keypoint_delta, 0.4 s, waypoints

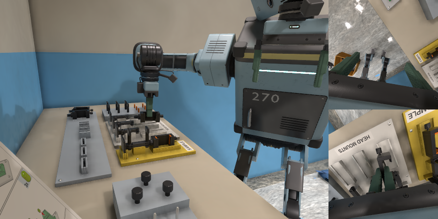R -51 218 738, -2 100 0, 19 0 -98, 7. L 271 51 463, 0 100 0, -87 0 49, 110. Base. Camera 300, 1 27 96, 100 -2 0

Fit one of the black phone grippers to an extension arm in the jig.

R519529494503500492507500509 L500500500
